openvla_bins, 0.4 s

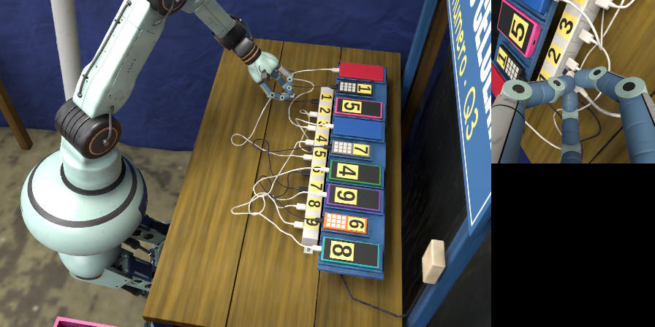R 127 -211 1579, 68 61 41, -67 29 68, 4, tips 0 -6 143, 12 3 145, -12 3 145. Base. Camera 1232, -1 -62 -78

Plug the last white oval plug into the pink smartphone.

186 140 145 129 113 109 0 128 128 128 128 128 128 128 128 128 128 128 128
